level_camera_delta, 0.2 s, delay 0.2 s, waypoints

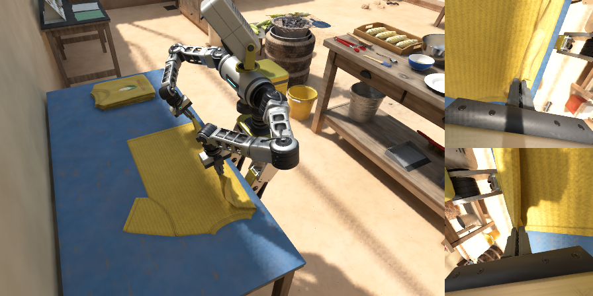R -168 932 1342, 49 84 23, -76 54 -37, 3. L -12 870 872, 18 98 9, 88 -21 42, 3. Base. Camera 1795, 0 65 76, 100 0 0

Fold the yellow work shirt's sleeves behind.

R510500505500499501497 L510500505500498500498 B510500501
